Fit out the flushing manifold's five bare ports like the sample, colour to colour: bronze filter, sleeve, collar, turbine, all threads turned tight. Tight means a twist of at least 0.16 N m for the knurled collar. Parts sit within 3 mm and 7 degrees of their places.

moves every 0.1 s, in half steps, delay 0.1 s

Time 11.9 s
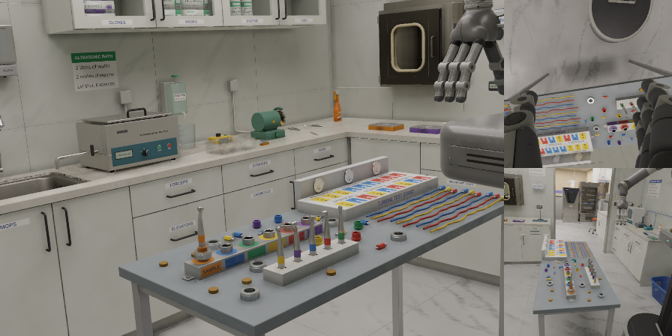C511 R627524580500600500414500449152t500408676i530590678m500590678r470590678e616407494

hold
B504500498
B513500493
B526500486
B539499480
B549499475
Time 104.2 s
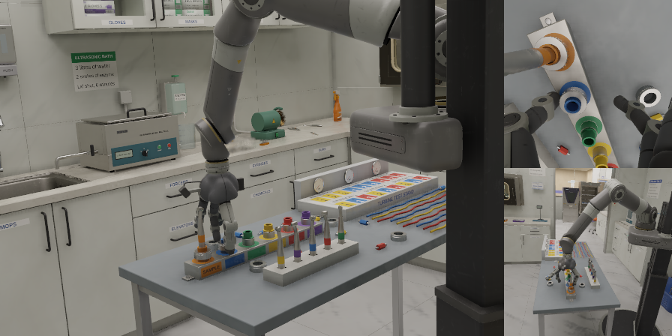C511 R473610601500600500465500594084t500444676i530625657m500552678r470623659e507465548

R455498524
R462500540t500504500
R480500550t500505500
R501500556t500506500
R523500553t500507500
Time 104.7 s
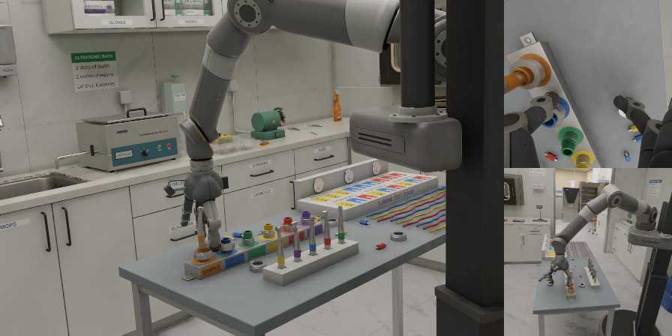C511 R464610610500600500466500594084t500445676i530625657m500552678r470623659e505472552

R542500543e511498523
R553500524
R552500502t500499500
R547500483t500498500
R536502466t500496500
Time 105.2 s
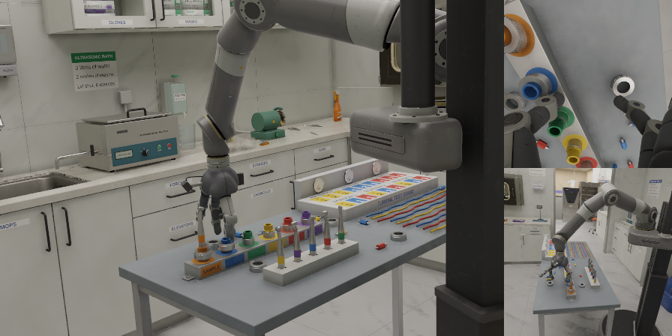C511 R477610615500600500465500594078t500451676i530625657m500552678r470623659e509468556

R519500454
R500500447t500494500
R480500450t500494500
R462500459t500495500
R449500477
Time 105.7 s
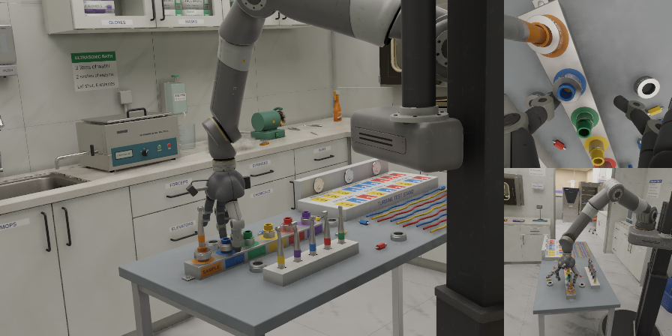C511 R476611603500600500464500593085t500443676i530625657m500552678r470623659e508464550

R446500497
R454500522t500502500
R464500536t500504501
R480500548t500505501
R498500557t500507501
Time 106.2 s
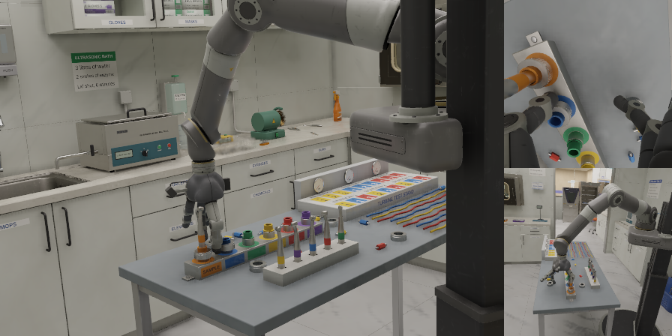C511 R465611607500600500465500594087t500441676i530625657m500552678r470623659e505472550

R518500562t500507500
R527500555t500506500
R504500518
R468500471t500499500e488506474
R466500441e483496453
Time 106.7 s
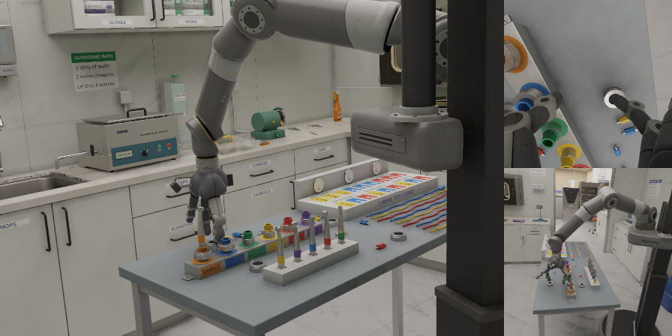C511 R464611614500600500465500594080t500449676i530625657m500552678r470623659e506475554

R490498433
R523498442
R544500456
R532500477
hold
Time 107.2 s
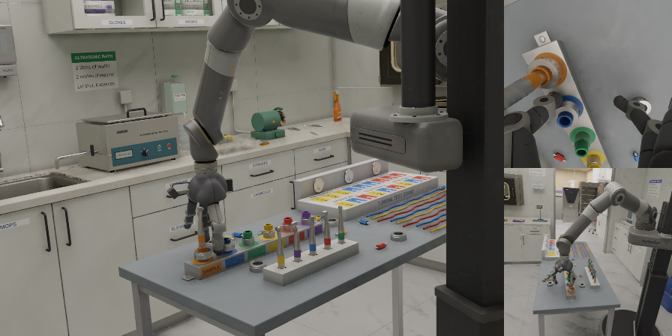C511 R469611601500600500465499594081t500447676i530625657m500552678r470623659e505467546

R500500500
hold
hold
hold
R516500486500492500500t500508500m500492500r500502498
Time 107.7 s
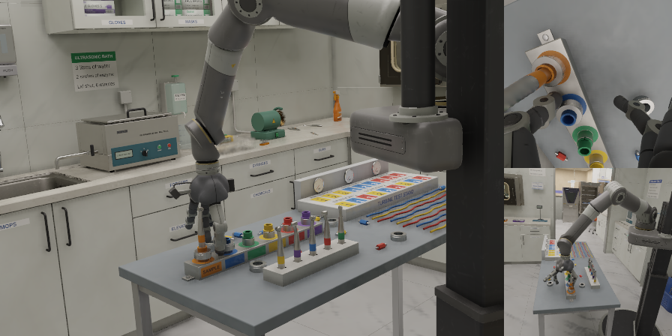C511 R469611601500600500465500594081t500447676i530625657m500552678r470623659e505467546

R529498472500478500500t500512500m500488500
R532496476500454500500m500488500
R529498485500432500500t500512500m500488500
R523500496500420500500t500512500m500488500
R516498502498418499500t500513500m500488500
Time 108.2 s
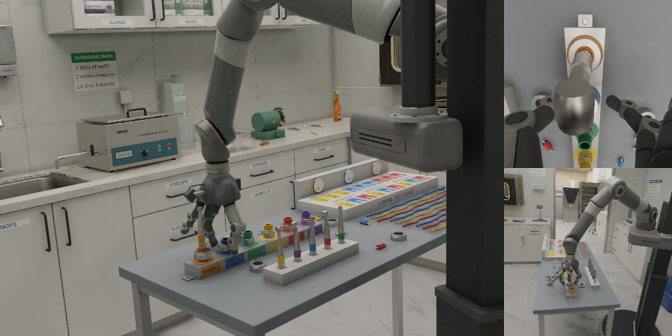C511 R476610596499600501424499565051t500461676i530625657m500536678r470622659e510459552

R508498503498430499500t500505500m500497500
R501498503500448500500t500506498i500499501m500493498r500502498
R498500499500472500500t500510497i500495504m500485496r500498501
R500500500500500500500t500515495i500492507m500477493r500495504e495504492
R500500500500542500500i500492507r500493506e485506476
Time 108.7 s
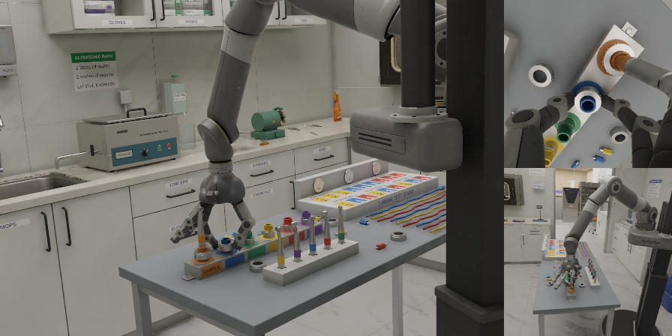C511 R477610596499600500405500531036t500469676i530621661m500528677r470617664e513458556

R500498500501578498500t500515495i500492506m500479493r500494504
R502498501501592498500i500492506r500495503
R502498501500596500500i500492505r500496503
R502498501500596500500t500515496i500492505r500493505
R502498501500594500500i500493505r500493504
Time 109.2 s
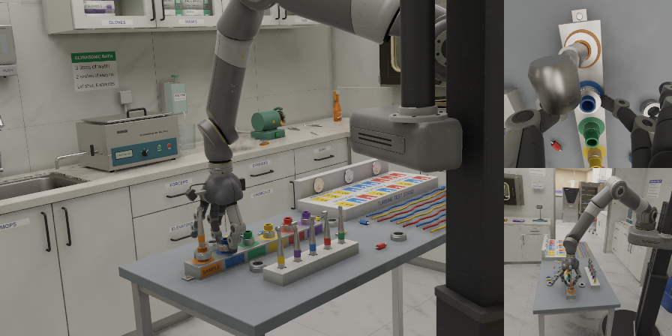C511 R477610596500600500461500592035t500469675i530608670m500527677r470609669e508461547

R502498501500592500500i500492504r500499501
R502498501500588500500i500495503r500502499e481520459
R501498503500554500500i500499500r500499500
R499498502500518500500i500497501r500499500
Ri500497501r500501499
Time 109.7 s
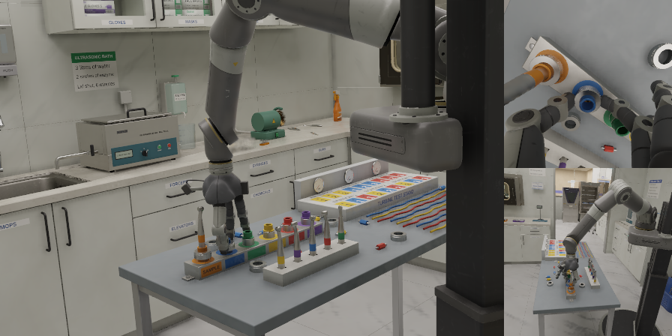C511 R477610596500600500520500598035t500469676i530602673m500527677r470602674e504465539

hold
Rt500511497i500498501m500484495r500506497
R499498502500498500500t500504499i500501500m500495499r500501500
Rt500499500m500501500r500498501
R500500500500498500500t500498500i500502499m500502500
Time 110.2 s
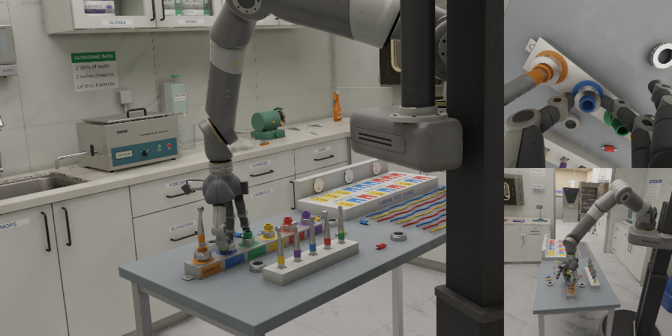C511 R477610596500600500519500598037t500468676i530600674m500528678r470603673e504465539

R500500500500490500500t500497500m500503500
R502500501500454500500t500496500m500504500
R502500501500416500500t500495500i500512493m500505500r500513492
R500500500500398500500t500497500i500516490r500520487
R498498499500394500500i500516489r500516489
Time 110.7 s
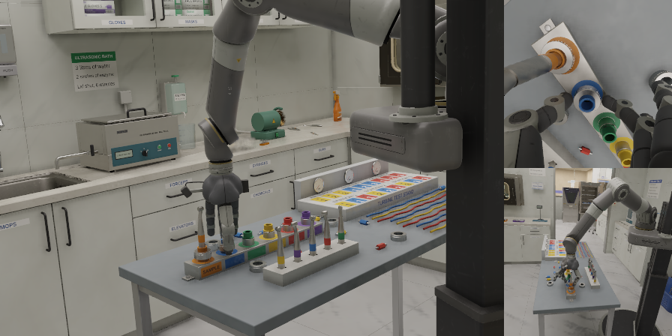C511 R477610597500600500464500593048t500463676i530609669m500534678r470607671e507462546

R499500497500394500500i500512490r500515488
R501500498500400500500i500509492e519488535
R500500500500440500500i500507494r500510492
R500500500500482500500
Rr500508493
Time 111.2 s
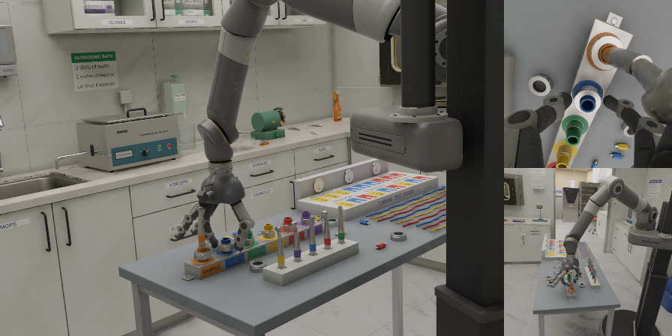C511 R477610596500600500413500550049t500463676i530624658m500534678r470620661e511459553

hold
Rt500505500i500501500m500496500
Rt500507500m500494500
Rt500505499i500498502m500494499r500502498
R500500500498502499500t500503500i500499500m500498500
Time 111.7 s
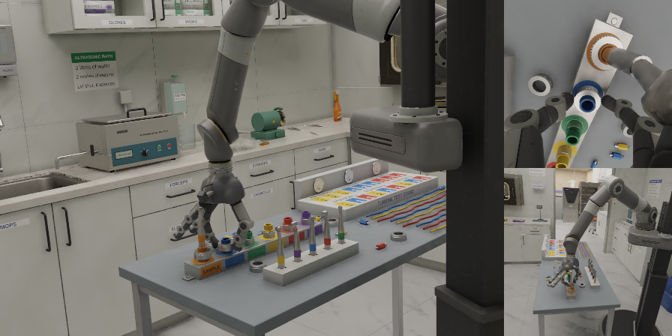C511 R477610596500600500413500550040t500467676i530625657m500530678r470622659e511459553

R500498500500512500500t500500499m500496501r500503497
R500498500500548500500t500505499i500499500m500493499r500502498
R500500500500588500500t500511497i500497503m500485496r500499501
R502502501500604500500t500516495i500495504m500479492r500495504
R502500501500600500500t500515496i500492506r500492506
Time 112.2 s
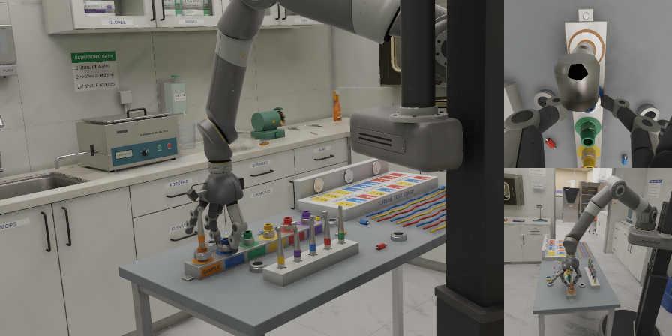C511 R477610596500600500455500589036t500468675i530621660m500527678r470619662e508461547

R500498500500562500500t500516496i500492506m500479493r500491506
Ri500492506m500480493r500492506
Ri500492505r500492505
Ri500492505r500492505
R500500500500508500500t500518494i500492505m500476491r500496502
